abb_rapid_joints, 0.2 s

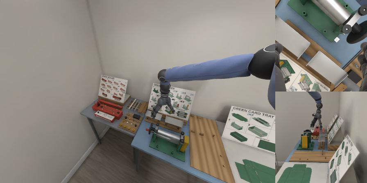R joints 106 6 -118 91 -72 22 44, 732 62 216, -14 -12 -98, -61 79 -1, 152, tips 0 -96 174, 15 96 175, -15 97 174. Torso joints 795. Base. Camera 139 34 829, 75 35 -56, 42 -91 0
MoveAbsJ [106.1,6.0,-117.6,90.8,-72.4,22.2,44.0], vmax, fine, tool0;
g_MoveTo 152.3;
Set_thumb [0.0,-96.1,173.6];
Set_index [15.2,96.1,175.1];
Set_middle [-15.2,97.4,173.9];
Set_torso [794.5];
Set_base [0.0,0.0,0.0];

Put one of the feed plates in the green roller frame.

MoveAbsJ [105.6,11.0,-117.4,91.0,-71.0,19.4,54.2], vmax, fine, tool0;
Set_thumb [0.0,-98.1,173.6];
Set_index [15.2,97.1,175.1];
Set_middle [-15.2,96.4,174.9];
